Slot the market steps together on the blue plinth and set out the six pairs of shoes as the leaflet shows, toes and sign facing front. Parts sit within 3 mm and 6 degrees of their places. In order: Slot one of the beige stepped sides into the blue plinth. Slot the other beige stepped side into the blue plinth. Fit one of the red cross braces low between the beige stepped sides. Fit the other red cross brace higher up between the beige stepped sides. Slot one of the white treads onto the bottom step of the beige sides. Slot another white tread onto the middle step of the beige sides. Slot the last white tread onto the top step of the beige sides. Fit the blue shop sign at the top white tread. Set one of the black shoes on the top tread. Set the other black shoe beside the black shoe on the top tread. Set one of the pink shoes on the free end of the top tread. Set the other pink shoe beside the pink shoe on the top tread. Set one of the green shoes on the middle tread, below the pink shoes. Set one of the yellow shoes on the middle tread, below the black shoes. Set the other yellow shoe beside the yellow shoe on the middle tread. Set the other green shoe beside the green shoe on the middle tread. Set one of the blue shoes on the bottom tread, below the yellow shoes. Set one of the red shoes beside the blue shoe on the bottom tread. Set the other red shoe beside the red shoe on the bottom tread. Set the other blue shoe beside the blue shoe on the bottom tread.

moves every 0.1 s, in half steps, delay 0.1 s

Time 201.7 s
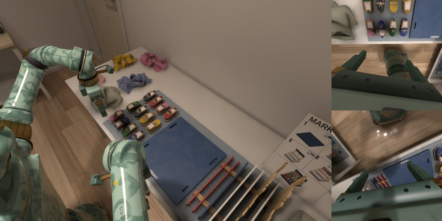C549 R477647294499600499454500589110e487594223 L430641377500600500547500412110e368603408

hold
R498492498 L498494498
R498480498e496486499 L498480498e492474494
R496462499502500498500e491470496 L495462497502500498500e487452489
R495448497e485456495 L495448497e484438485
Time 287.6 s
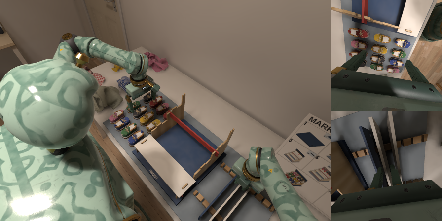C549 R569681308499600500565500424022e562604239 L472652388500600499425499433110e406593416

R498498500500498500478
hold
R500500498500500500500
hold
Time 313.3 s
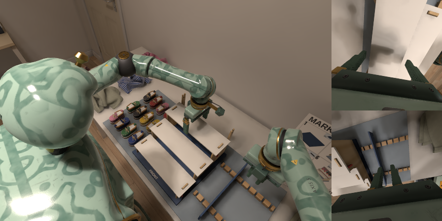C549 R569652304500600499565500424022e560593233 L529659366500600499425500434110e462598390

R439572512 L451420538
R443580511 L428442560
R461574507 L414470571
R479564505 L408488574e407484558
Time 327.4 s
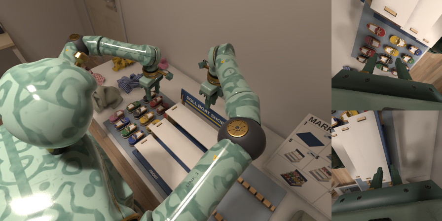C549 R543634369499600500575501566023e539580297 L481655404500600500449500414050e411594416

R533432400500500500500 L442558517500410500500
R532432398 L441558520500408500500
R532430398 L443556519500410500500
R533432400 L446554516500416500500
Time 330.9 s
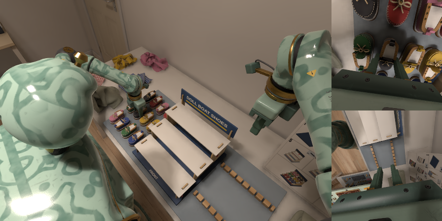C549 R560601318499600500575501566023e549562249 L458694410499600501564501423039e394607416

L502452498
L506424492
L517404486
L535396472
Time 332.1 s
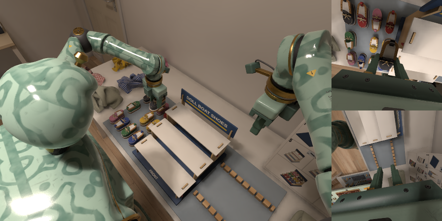C549 R560601318499600500575501566023e549562249 L488654390498600501565502424039e422585412

L592456434
L592456434
L592456434
L590456436500498498500
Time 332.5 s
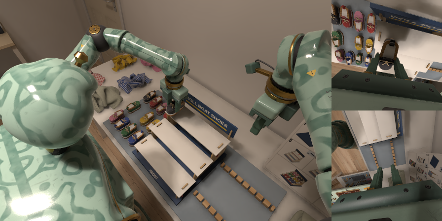C549 R560601318499600500575501566023e549562249 L508645376498600500566501425039e442578401

L590456436
L587462439
L579472443500500498500
L551506464
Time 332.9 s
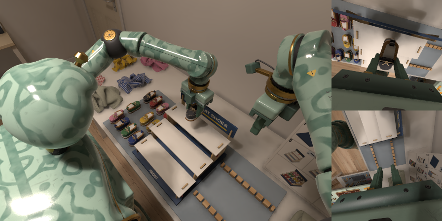C549 R560601318499600500575501566023e549562249 L527636362498600500566501425039e460576385

L522540487
L505558503
L501562504
L500562502
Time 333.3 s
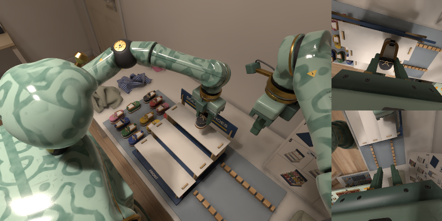C549 R560601318499600500575501566023e549562249 L534640357499600500566501425039e466581379

L500560500
L498550500e505520503
L498538500
L498520500
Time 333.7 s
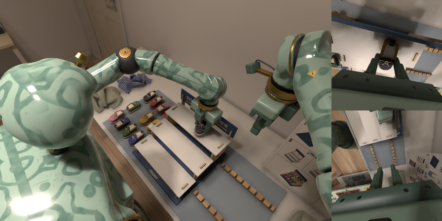C549 R560601318499600500575501566023e549562249 L535654357499600500566501425039e468587380

hold
hold
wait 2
L500502500500500498518
hold
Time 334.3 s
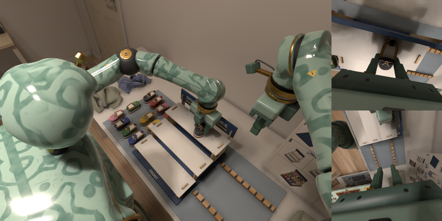C549 R560601318499600500575501566023e549562249 L534657357499600500566501425039e468588380

hold
hold
L498496498
hold
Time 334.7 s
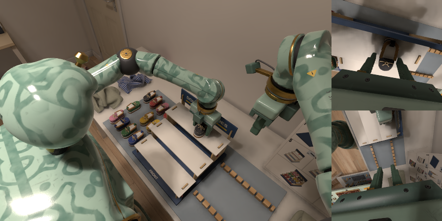C549 R560601318499600500575501566023e549562249 L534658357500600500566500425057e468589381

hold
hold
R514500482 L500478500
R529500465 L498454500500500500494
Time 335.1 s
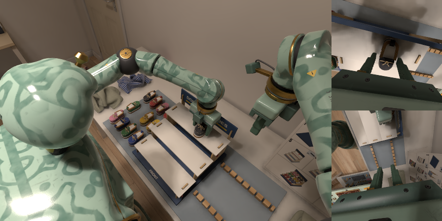C549 R560601318499600500575501566023e549562249 L534657357500600500566500425057e467588381

R545498445 L488440511
R553498437 L474444529500500502495
R547498446 L454472558
R531498464500500498500 L437506582
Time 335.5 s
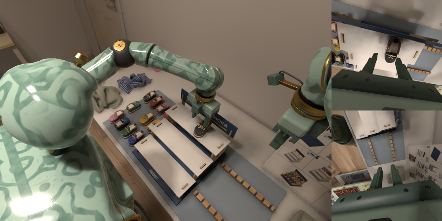C549 R570601307499600500575501566023e549563241 L531646362499600500566500425051e464582383

R514500482 L428522597
L425524595
L427524593
L427524593
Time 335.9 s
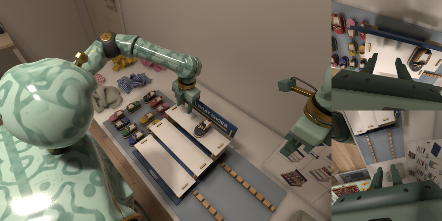C549 R573601303499600500575500566023e549564237 L516650381500600500566500425051e449583398

R498498500 L427526593500502500500
L427524593
L427524593
L427524593
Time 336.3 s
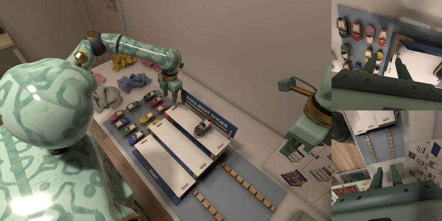C549 R573601303500600500575500566023e549564237 L500656401500600500566500425051e432588409

L427524595
L429524594
L429526592
L430530590e445520509
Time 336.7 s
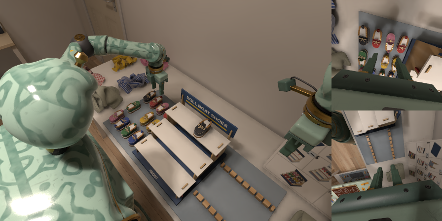C549 R573601303500600500575500566023e549564237 L485661422500600500566500425051e416593415

L433546585
L442560577502502500500
L459574555
L477576532
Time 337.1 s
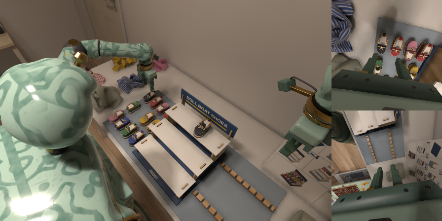C549 R573601303500600500575500566023e549564237 L471672439500600500565500424051e406600417

L492560512
L498540502
L500520498
hold
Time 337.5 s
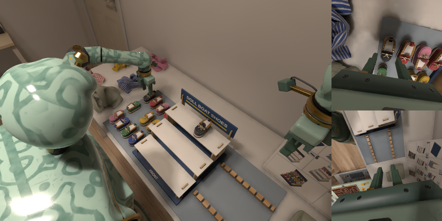C549 R573601303500600500575500566023e549564237 L469684442499600500565501424051e406606417

hold
hold
hold
L500514500
L500528498
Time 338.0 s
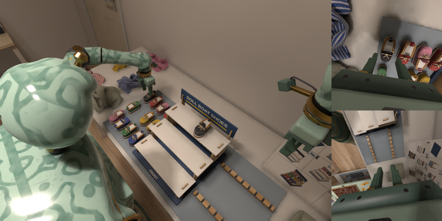C549 R573601303500600500575500566023e549564237 L470685441500600500565501424051e406607417

L500536498
L500536500
L500532500
L500526500
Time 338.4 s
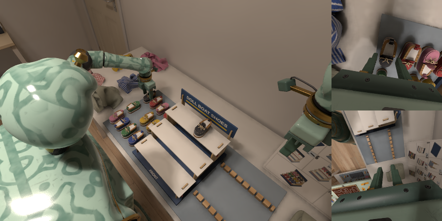C549 R573601303500600500575500566023e549564237 L470692441499600500565501424051e407610417

L500514498
hold
hold
L498498500500500500494
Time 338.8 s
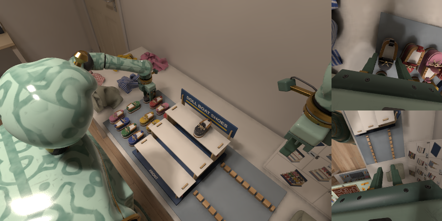C549 R573601303500600500575500566023e549564237 L470695441499600500565501424051e408612416

hold
L500500500500500500494
hold
L500500498500500500494
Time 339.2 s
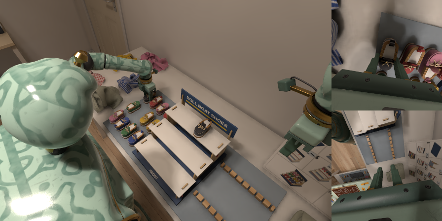C549 R573601303500600500575500566023e549564237 L469695441499600500565501424040e408612416

hold
hold
hold
L500476500
L500448498e490470502
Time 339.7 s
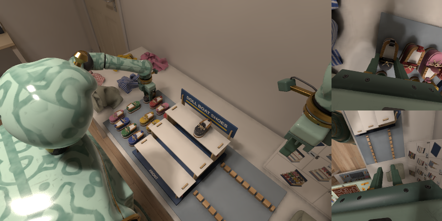C549 R573601303500600500575500566023e549564237 L469695441499600500565501424039e408612416

L500414498e486454503
L499392496
L504380491
L507376486
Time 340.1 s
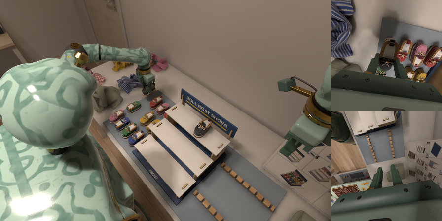C549 R573601303500600500575500566023e549564237 L470676441500600501565501424039e405604417

L514374478
L520376471
L529384458
Re500500502 L541394445e534436486
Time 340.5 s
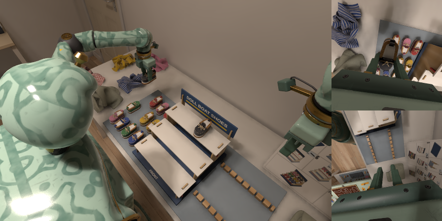C549 R573601303500600500575500566023e549564237 L474650436500600500565500424039e404593416

L554414430
L563436416
L571466408
L576486403500498500500
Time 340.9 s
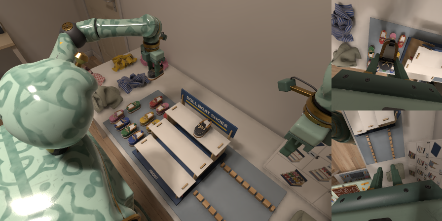C549 R573601303500600500575500566023e549564237 L486634420499600500565501424039e413581412

L576496401
L577498398
L578498400
L576498401498500498500
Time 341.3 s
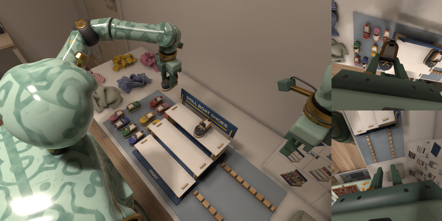C549 R573601303500600500575500566023e549564237 L502633399499600501566501425039e429576407

L576498401
L578498400
L578498402
L578498400
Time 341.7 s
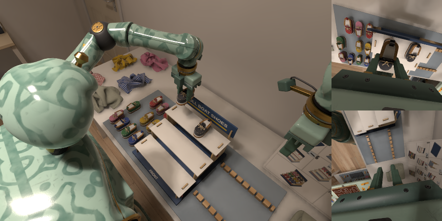C549 R573601303500600500575500566023e549564237 L519633378499600500566500425039e447574396

L576498401
L578498400e581526416
Re500500500 L576500403e577550417
L568506413e569562416
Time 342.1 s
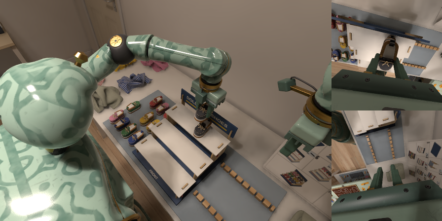C549 R573601303500600500575500566023e549564237 L536633357499600499566500425039e464576379

L546528442e547562444
L524546472
L509558494
L502562502
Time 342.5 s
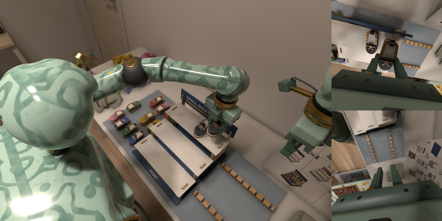C549 R573601303500600500575500566023e549564237 L544640346499600499566500425039e475588366

L500564502
L500562500
L498552500
L498540500
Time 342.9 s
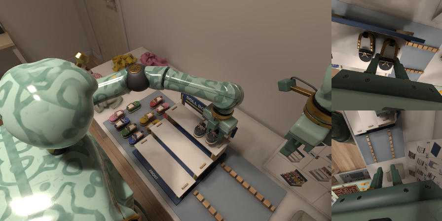C549 R573601303500600500575500566023e549564237 L544653346499600499566500425039e476596368

L498522500
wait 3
L500500500
hold
hold
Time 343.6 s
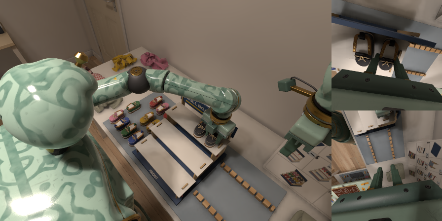C549 R573601303500600500575500566023e549564237 L544657346499600499566500425039e476599368

L500500500500500500511
hold
hold
hold
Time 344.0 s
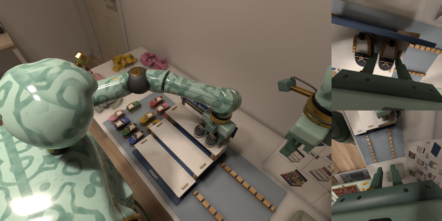C549 R573601303500600500575500566023e549564237 L544658346499600499566500425050e476599368

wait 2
L498478500
L496456501
L481442506
L461446517
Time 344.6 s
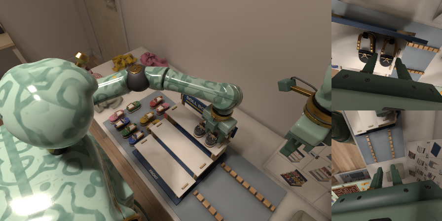C549 R573601303500600500575500566023e549564237 L544652346499600499566500425050e476596368

L432472534
L406500546
L393516551
L391520552
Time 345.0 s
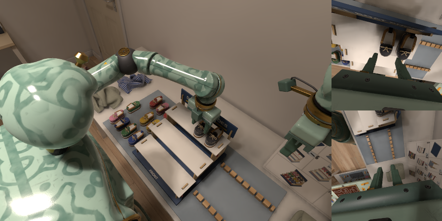C549 R573601303499600500575500566023e549564237 L529647354500600500566499425050e466590384

L391520552
L391520554
L391520554
L391520552
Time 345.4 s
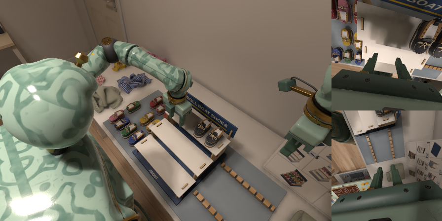C549 R573601303499600500575500566023e549564237 L506652365501600500566499425050e447590402

L391520552501498504500
L391520552
L393520551
L391520552
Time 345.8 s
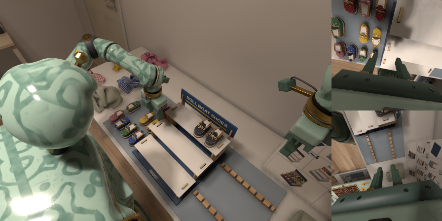C549 R573601303499600500575500566023e549564237 L483655376500600500566500425050e425592413

L391520552
L391520552
L391520552
L393522551
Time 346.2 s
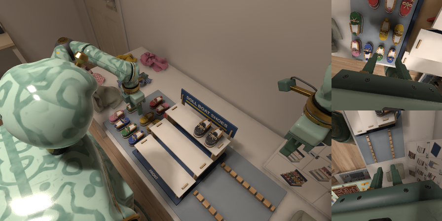C549 R573601303499600500575500566023e549564237 L461660387500600500566500425050e398597416

L393524551
L395528551500500500500
L400544548
L411560543
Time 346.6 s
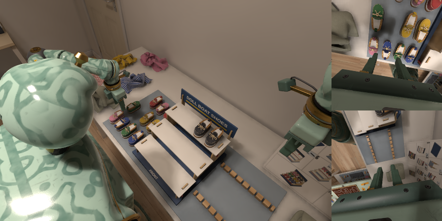C549 R573601303499600500575500566023e549564237 L439665398500600500567500425050e370603409

L437572529
L465574516
L485560507
L497540503
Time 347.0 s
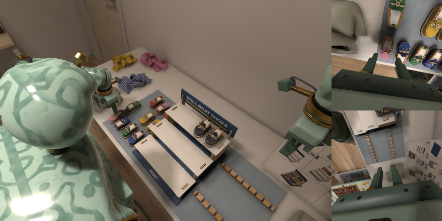C549 R573601303500600500575500566023e549564237 L427680403499600500566500425050e357607402

L500520500
hold
hold
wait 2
L498512498
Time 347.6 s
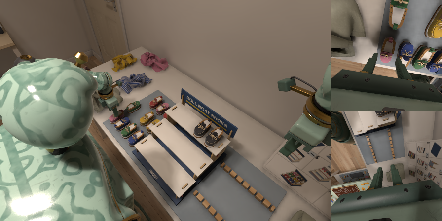C549 R573601303500600500575500566023e549564237 L427684404499600500566501425050e358608402

L498526498
L498536498
L500536498
L500532498
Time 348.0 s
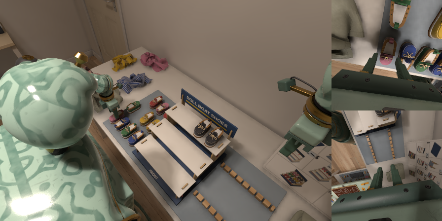C549 R573601303500600500575500566023e549564237 L427689404499600500566501425050e359609403

L498524498
L500514500
L500504500
hold
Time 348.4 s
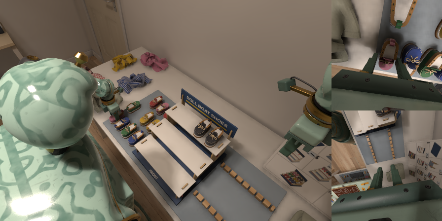C549 R573601303500600500575500566023e549564237 L427694403499600500566501425050e361610404

L500498498502500500494
hold
L500500498500500500494
hold
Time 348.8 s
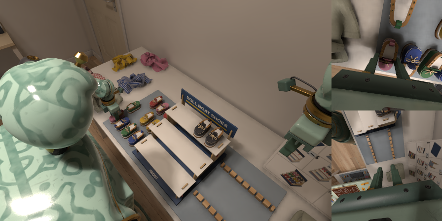C549 R573601303500600500575500566023e549564237 L427694403500600501566501425044e361610404

L500498500500500500494
hold
L500498500500500500494
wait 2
L500478500
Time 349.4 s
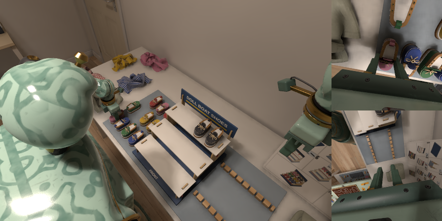C549 R573601303500600500575500566023e549564237 L427694403499600501566501425039e361610404

L503452497
L521428493
L548414487
L576418481
